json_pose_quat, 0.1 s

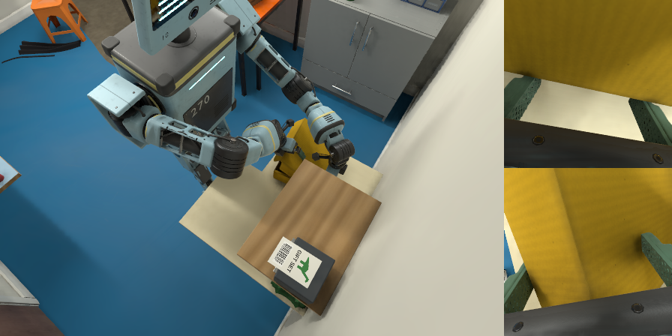R 378 120 877, 34 28 -90, 92 10 38, 110. L 560 158 816, 1 -2 -100, -14 99 -2, 96. Base. Camera 639 -453 1936, -30 35 -89, 80 59 -3
{"right": {"position": [0.378, 0.120, 0.877], "rotation": [0.040, 0.631, 0.741, 0.225], "gripper": 0.110}, "left": {"position": [0.560, 0.158, 0.816], "rotation": [0.006, -0.071, 0.997, -0.010], "gripper": 0.096}, "base": [0.000, 0.000, 0.000]}

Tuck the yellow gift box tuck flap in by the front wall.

{"right": {"position": [0.383, 0.122, 0.874], "rotation": [0.047, 0.635, 0.742, 0.213], "gripper": 0.108}, "left": {"rotation": [0.005, -0.072, 0.997, -0.010]}}
